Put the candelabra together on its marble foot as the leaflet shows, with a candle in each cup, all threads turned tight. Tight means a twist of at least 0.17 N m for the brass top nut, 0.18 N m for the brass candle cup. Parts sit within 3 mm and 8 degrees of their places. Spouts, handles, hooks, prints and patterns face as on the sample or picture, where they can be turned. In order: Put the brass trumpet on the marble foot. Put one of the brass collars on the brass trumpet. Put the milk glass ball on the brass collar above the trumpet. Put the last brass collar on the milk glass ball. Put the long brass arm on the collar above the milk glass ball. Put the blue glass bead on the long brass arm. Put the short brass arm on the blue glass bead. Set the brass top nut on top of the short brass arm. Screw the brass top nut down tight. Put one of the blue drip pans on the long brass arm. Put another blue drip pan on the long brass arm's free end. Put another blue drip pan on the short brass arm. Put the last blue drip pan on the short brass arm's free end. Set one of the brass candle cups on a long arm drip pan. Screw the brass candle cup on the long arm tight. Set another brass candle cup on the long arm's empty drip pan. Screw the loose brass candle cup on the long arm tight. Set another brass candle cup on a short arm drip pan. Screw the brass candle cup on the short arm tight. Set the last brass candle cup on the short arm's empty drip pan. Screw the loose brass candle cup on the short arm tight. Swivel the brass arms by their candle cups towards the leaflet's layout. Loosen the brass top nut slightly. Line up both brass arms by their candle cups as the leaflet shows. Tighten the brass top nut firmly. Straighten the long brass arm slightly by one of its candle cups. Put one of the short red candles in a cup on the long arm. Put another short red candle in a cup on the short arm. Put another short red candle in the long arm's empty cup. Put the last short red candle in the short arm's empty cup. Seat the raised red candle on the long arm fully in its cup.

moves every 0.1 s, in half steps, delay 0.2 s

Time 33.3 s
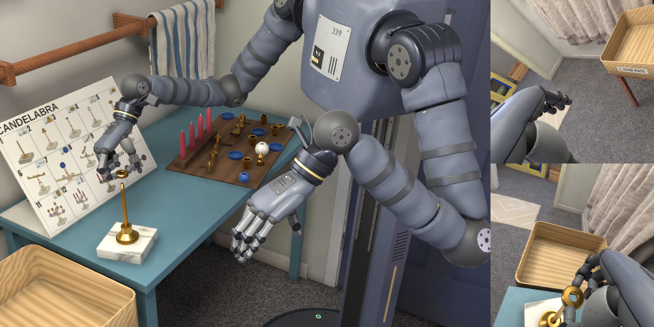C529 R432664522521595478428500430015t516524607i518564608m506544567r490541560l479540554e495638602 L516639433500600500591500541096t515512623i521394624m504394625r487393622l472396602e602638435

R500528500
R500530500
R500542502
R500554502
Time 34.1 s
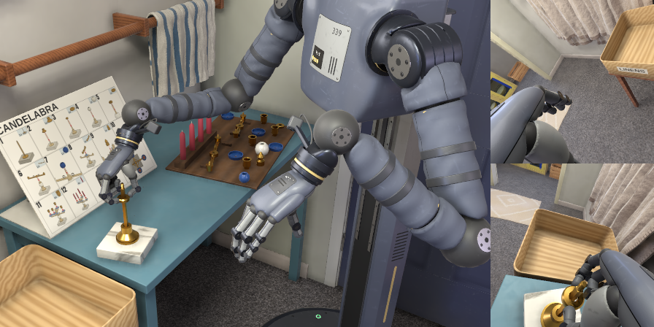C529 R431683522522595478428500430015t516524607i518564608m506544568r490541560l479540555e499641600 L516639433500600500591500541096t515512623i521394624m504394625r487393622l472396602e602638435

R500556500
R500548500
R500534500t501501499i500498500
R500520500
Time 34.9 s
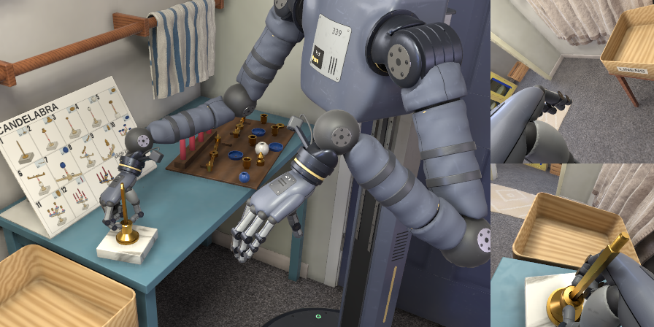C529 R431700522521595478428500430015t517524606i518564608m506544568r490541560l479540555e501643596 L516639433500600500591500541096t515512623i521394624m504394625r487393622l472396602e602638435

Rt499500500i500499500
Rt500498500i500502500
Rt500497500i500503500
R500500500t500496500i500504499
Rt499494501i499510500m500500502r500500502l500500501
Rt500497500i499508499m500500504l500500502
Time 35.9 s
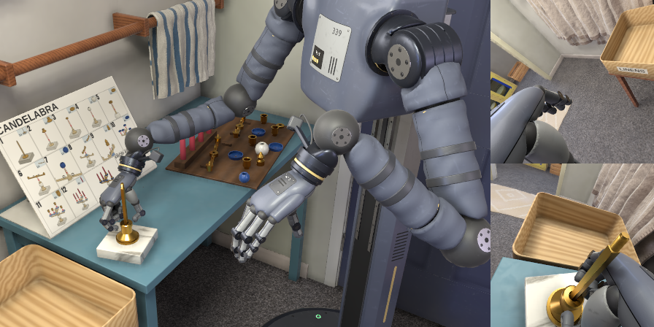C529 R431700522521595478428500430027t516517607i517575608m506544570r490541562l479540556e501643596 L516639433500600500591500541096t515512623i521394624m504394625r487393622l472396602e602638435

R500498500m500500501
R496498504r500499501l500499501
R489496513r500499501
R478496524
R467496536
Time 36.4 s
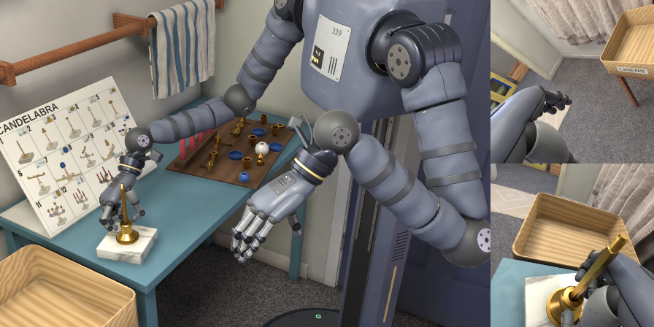C529 R431700523521595478428500430026t516518607i517575607m506544574r490541565l478540559e501643596 L516639433500600500591500541096t515512623i521394624m504394625r487393622l472396602e602638435

R465496535
R472496528
R485496517
R493498508
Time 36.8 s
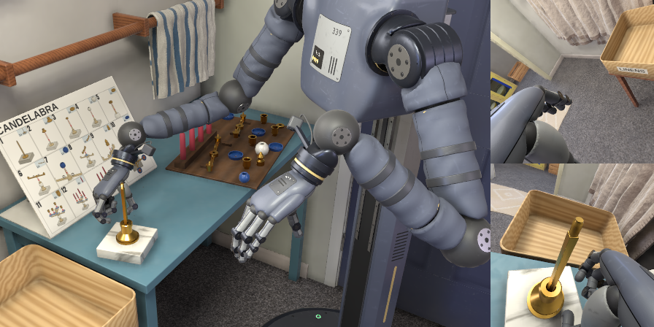C529 R425699529521595478428500430026t516518607i517575607m506544574r490540566l478539559e497641598 L516639433500600500591500541096t515512623i521394624m504394625r487393622l472396602e602638435

hold
hold
hold
Rt500500501i500501502m500500501
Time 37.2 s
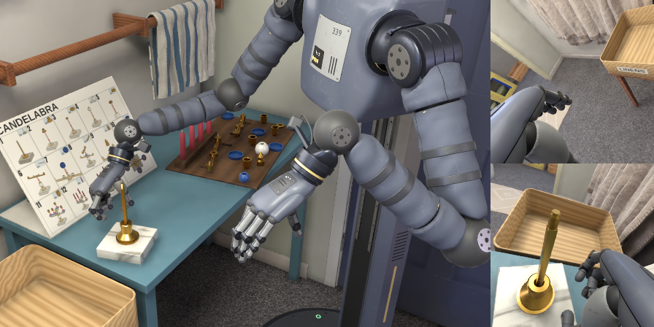C529 R423699531521595478428500430026t516518607i517575607m506544574r490540566l478539559e496640599 L516639433500600500591500541096t515512623i521394624m504394625r487393622l472396602e602638435

Rt501495508i500507510m500501511
Rt503485516i502519517m499509532
Rt499476515i504524514m499537546
Rt499476508i507520506m501559537
Rt498486501m501545517
Rt499493499i503503499m501527502
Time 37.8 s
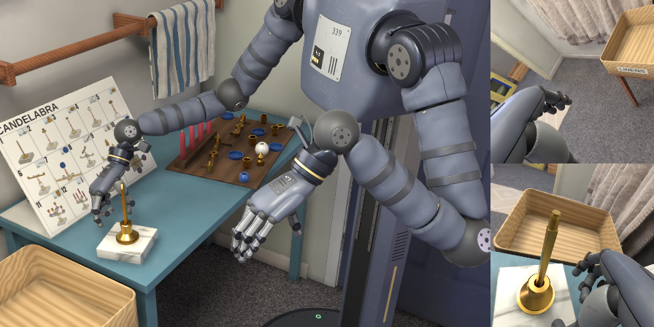C529 R423699531521595478428500430046t518508620i517591623m505547598r490540566l478539559e496640599 L516639433500600500591500541096t515512623i521394624m504394625r487393622l472396602e602638435

Rm500511499
hold
hold
hold
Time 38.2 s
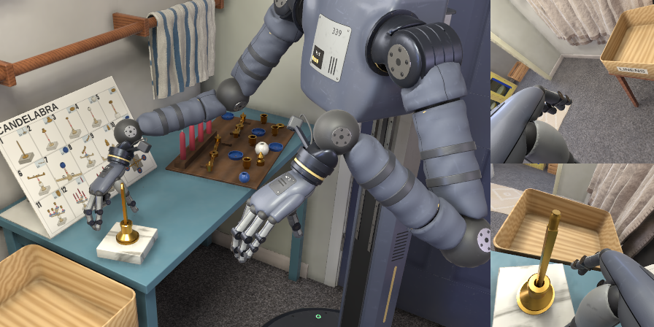C529 R423699531521595478428500430096t516488623i523603625m506604625r490540566l478539559e496640599 L516639433500600500591500541096t515512623i521394624m504394625r487393622l472396602e602638435

R506492506500494500500t499508501i501494500m500491500
R515482517500484500500t499511501i501490500m500488500
R526480532500468500500t500514501i500490500m500488500
R538484547500454500500t500512500i500491499m500488500
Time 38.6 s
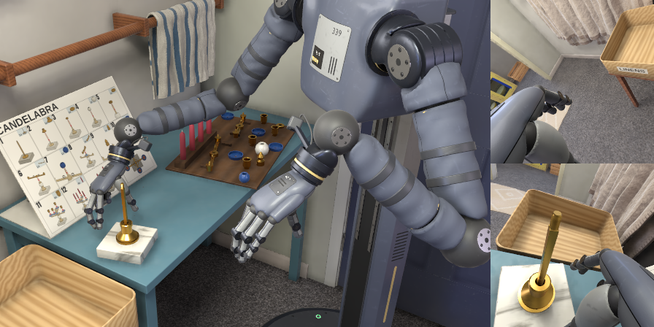C529 R423698532522595479429500429096t515490624i523601626m506604625r490540566l478539559e496640599 L516639433500600500591500541096t515512623i521394624m504394625r487393622l472396602e602638435

R549488560500444500500t500503500i499500500m500498500l501500500
R555492566500436500500t500508500i500496500m500495500r500500498l501500498
R557494567500432500500t500501500i500499500m501500500r500500501l501500500
R559496569500430498500t500505500i500497500m500497500r501500500
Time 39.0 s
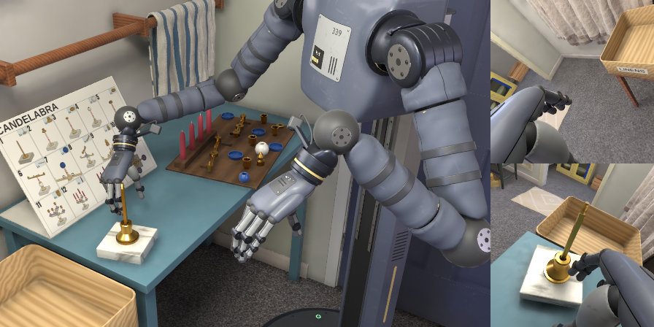C529 R433694544527596489461500408071t515504624i523590626m506590625r490540566l479539559e495636608 L516639433500600500591500541096t515512623i521394624m504394625r487393622l472396602e602638435

R559498569500430498500t500501500i500498500m500497500r500500501
R559498571500432498500t500503500i500499500m500498500
R562498573500432498500t500507500i500497500m500496500r499500498l500500498
R566498575500430500500t500501500i500499500m500499500r500500501l500500501
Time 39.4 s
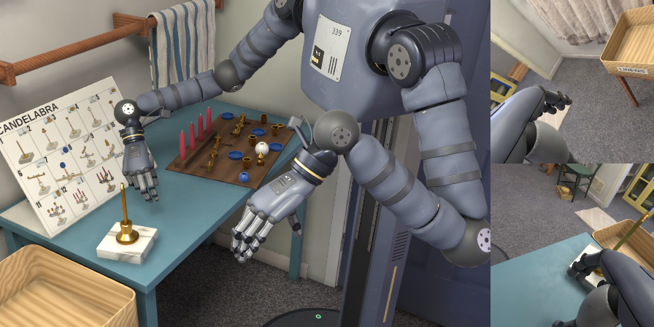C529 R446693559529596504513500401063t515508624i523587626m506587625r490540566l479539559e493632615 L516639433500600500591500541096t515512623i521394624m504394625r487393622l472396602e602638435

R572500582500430500500t500498500i500499500r500500501l500500501
R575500588502432498500t500496500
R581500595502432498500
R587500599500434498500
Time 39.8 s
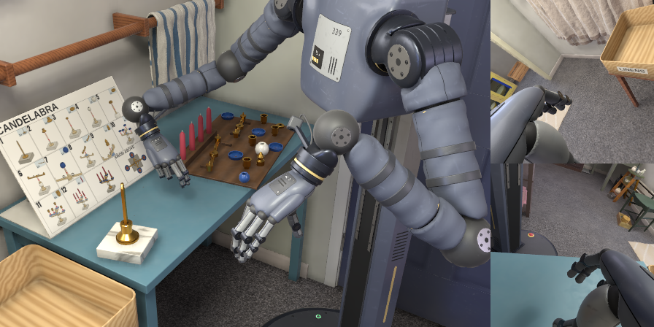C529 R460693577523596517560500420060t515510625i523585626m506585625r490540566l479539560e495627623 L516639433500600500591500541096t515512623i521394624m504394625r487393622l472396602e602638435

R588500603500440498500
R588500605500446500500
R588500605500454500500
R588500603500460498500
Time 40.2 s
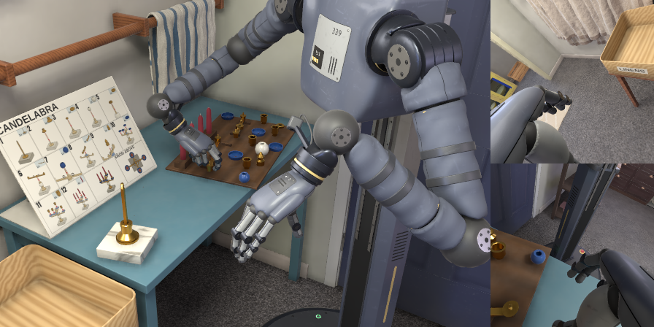C529 R479693599512596526590500457062t515509625i523585626m506585625r490540566l479539560e502619638 L516639433500600500591500541096t515512623i521394624m504394625r487393622l472396602e602638435

R588500603500468498500
R586500603500474500500
R586502605500476500500
R584504601500476498500
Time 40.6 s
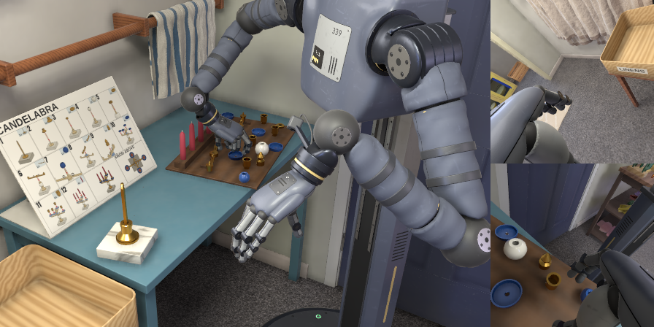C529 R498693623504596529599500485062t515509625i523585626m506585625r490540566l479539560e508600652 L516639433500600500591500541096t515512623i521394624m504394625r487393622l472396602e602638435

R575508590500478498500
R564514577500482500500
R544518554500488500500
R524518530500494500500
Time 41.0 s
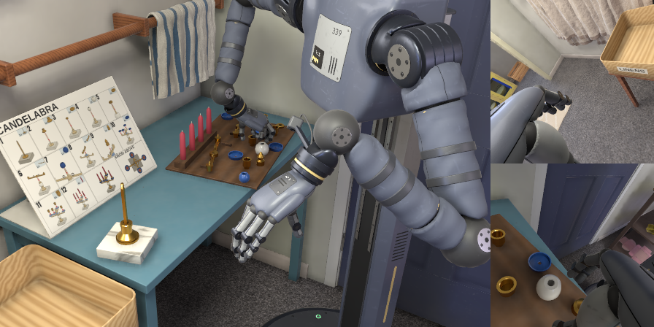C529 R515695644499596529600500503062t515509625i523585626m506585625r490540566l479539560e505580656 L516639433500600500591500541096t515512623i521394624m504394625r487393622l472396602e602638435

R511512513
hold
hold
hold
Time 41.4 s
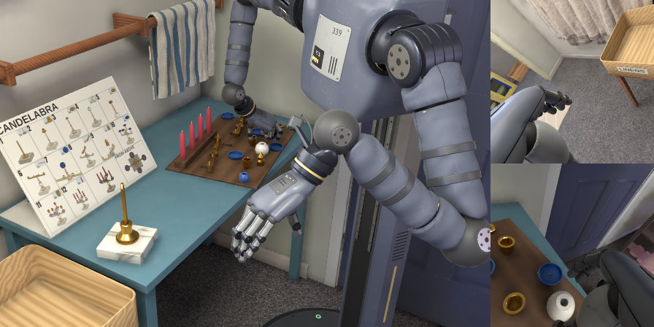C529 R520698650498596529600500507062t515509625i523585626m506585625r490540566l479539560e505580657 L516639434500600500591500541096t515512623i521394624m504394625r487393622l472396602e602638435

R498514498502498498500
R498530498
R500538500
R500540502
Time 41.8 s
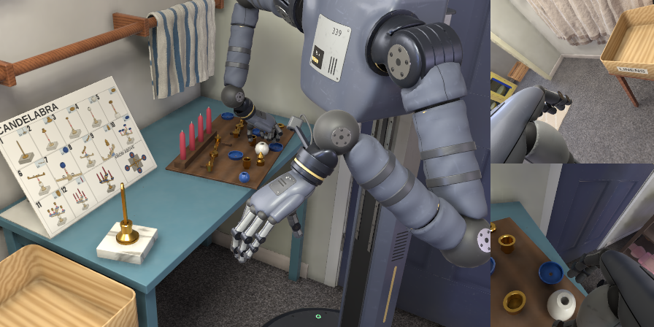C529 R520700650498596529600499508062t515509625i523585626m506585625r490540566l479539560e507582657 L516639433500600500591500541096t515512623i521394624m504394625r487393622l472396602e602638435

R500532500
R500520498
R500510500
hold
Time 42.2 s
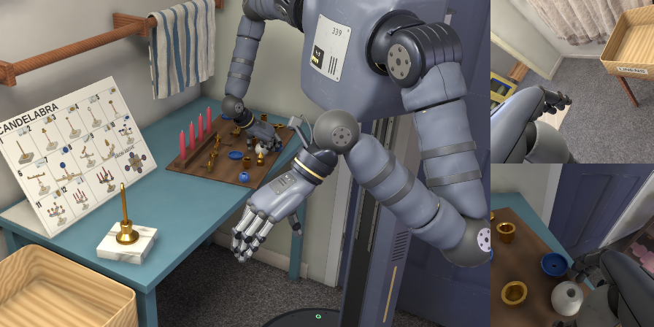C529 R520708650498596529600499508062t515509625i523585626m506585625r490540566l479539560e513591657 L516639433500600500591500541096t515512623i521394624m504394625r487393622l472396602e602638435

R500500500
hold
Rt500504500i500496500m500496500
Rt500505500m500495500
R500498500500498500500i500496500m500495500
Rt500504500i500495500m500495500
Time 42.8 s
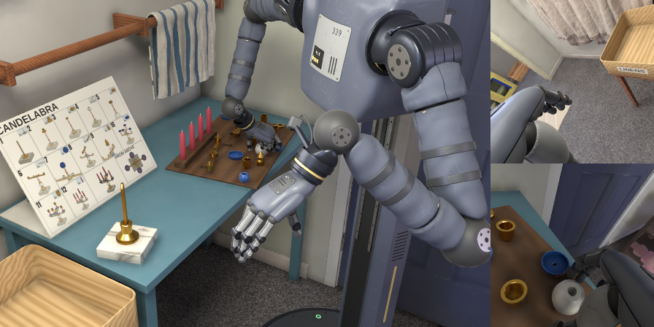C529 R520709650498596530600499508060t515509625i523584626m506585625r490540566l479539560e513593657 L516639433500600500591500541096t515512623i521394624m504394625r487393622l472396602e602638435

R500500500500502500500t500504500i500495500m500495500
Rt500504500i500495500m500495500
R500500500500502500500t500504500i500495500m500495500
Rt500504500i500495500m500495500
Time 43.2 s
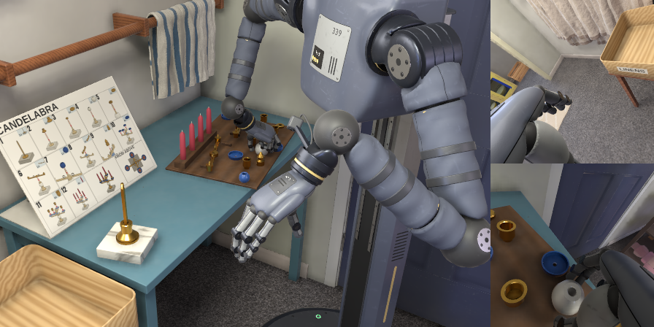C529 R520708650498596530600499508048t515515625i523578626m506578625r490540566l479539560e513593657 L516639433500600500591500541096t515512623i521394624m504394625r487393622l472396602e602638435

Rt500499500i500499500m500495500
R500500500500498500500t500503499i500498499m500499499
Rt501511498i500495499m500497499r500500498l500500498
Rt501518497i499492499m500495498r500500497l501500497
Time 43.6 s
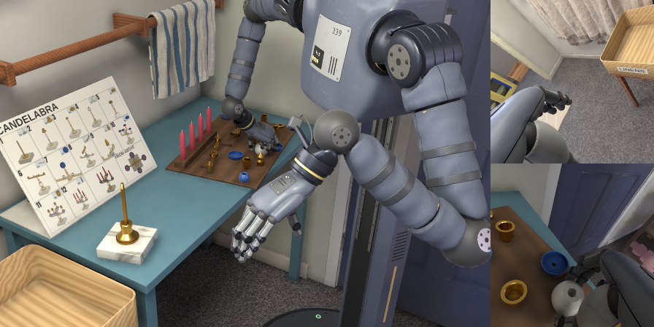C529 R520708650499596530600499507042t515516625i524575626m506573626r490540566l479539560e513593657 L516639433500600500591500541096t515512623i521394624m504394625r487393622l472396602e602638435

Rt501518497i499492499m500493498r500500497
R500500500500502500500t501518497i499490498m500491498r500500497l501501497
R500498500r500500497
R500488500r500500497l500500498
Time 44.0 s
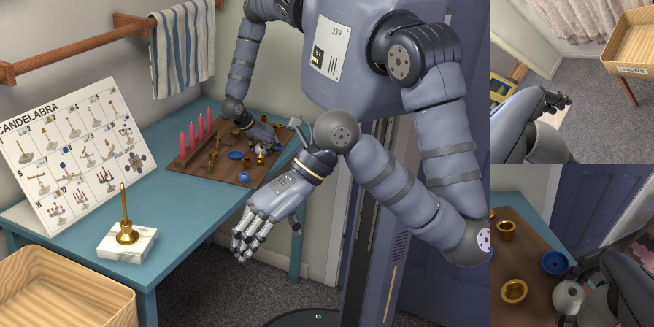C529 R520708650498596529600499508039t515519624i524574626m506573625r490540563l479539557e513593657 L516639433500600500591500541096t515512623i521394624m504394625r487393622l472396602e602638435

R500476498500502500500r500500497l500500498
R493464489500506500500
R484454477500512500500r500501497l500501498
R466448451500522500500
